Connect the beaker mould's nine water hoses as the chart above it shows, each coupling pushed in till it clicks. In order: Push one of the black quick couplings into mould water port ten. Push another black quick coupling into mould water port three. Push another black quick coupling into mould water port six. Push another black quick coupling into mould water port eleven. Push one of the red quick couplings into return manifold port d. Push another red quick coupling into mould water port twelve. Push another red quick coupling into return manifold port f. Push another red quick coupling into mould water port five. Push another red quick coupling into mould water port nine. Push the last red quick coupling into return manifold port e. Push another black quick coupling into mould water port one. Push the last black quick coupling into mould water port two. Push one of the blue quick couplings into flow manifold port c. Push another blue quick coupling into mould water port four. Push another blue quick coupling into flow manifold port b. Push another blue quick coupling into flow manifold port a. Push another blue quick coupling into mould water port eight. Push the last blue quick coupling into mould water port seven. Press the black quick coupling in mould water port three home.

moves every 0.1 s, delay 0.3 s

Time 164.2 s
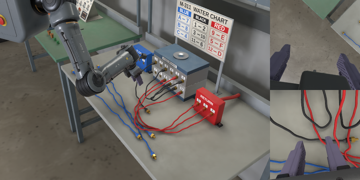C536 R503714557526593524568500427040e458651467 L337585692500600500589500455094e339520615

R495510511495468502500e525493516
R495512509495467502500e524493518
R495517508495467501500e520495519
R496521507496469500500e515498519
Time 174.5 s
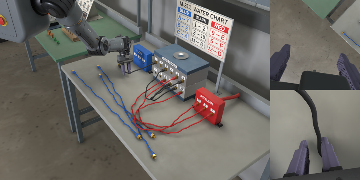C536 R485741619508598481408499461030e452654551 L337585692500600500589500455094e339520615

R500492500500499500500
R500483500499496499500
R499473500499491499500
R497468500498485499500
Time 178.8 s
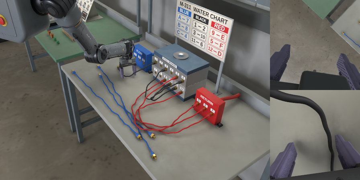C536 R488739615504600492408500461075e449660540 L337585692500600500589500455094e339520615

R495467503496471497500
R495479504495467496500
R496485505496467496477
R496490505497467496500
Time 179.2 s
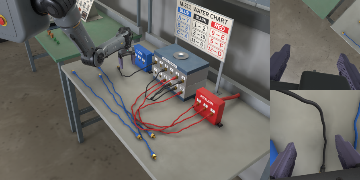C536 R486720615507599491419501441075e447662538 L337585692500600500589500455094e339520615

R496493506497467495500
R496495507498467494500
R496495508499467494500
R496498507499467493500
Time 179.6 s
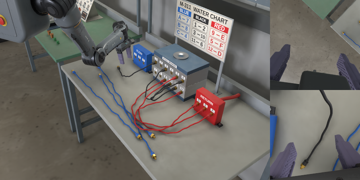C536 R484714617519598492458501409071e449661538 L337585692500600500589500455094e339520615

R496499509500468493500
R496499510501468493500
R495499511503468492500
R494501510504468492500e539484482
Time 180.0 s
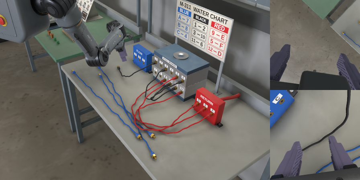C536 R482712620531595503508500400052e456660534 L337585692500600500589500455094e339520615

R494502511505468493500e542479483
R493503512506467494500e543474485
R494504512507467494500
R493507512508468495500
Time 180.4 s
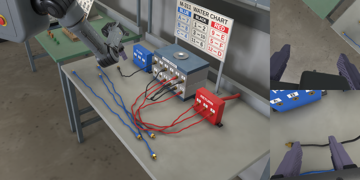C536 R480712625536590523555500416052e472653527 L337585692500600500589500455094e339520615

R492509512509468496500
R492511513510468497500
R492513514510468498500
R491517515511467499500
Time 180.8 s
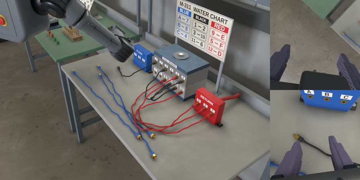C536 R477715630526584548588500453052e487642522 L337585692500600500589500455094e339520615

R492520515511469500500
R495517511509477501500
R497511508506486501500
R498505504503493500500
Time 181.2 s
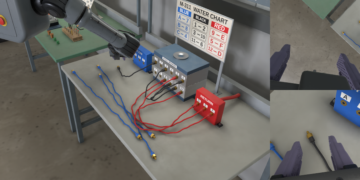C536 R473723636500575566600500500052e489639523 L337585692500600500589500455094e339520615

R499501502501498500500
hold
hold
hold
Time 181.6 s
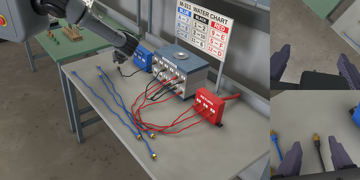C536 R471727638486571570598500519052e489640525 L337585692500600500589500455094e339520615

R499506504500500500477
R499514508500499500500
R497522512
R497527513500499500500
R498528510
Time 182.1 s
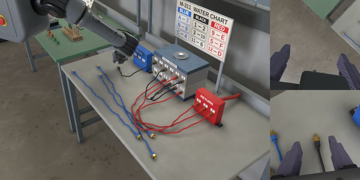C536 R471729639486571570598500519052e487641527 L337585692500600500589500455094e339520615

R499525506
R500518502
R500511500
R500505500
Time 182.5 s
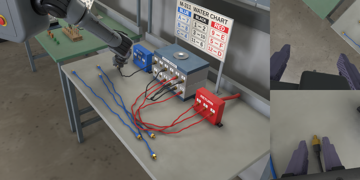C536 R470740644485570569598500521029e478646537 L337585692500600500589500455094e339520615

R500502500
hold
R500500500500499500471
hold
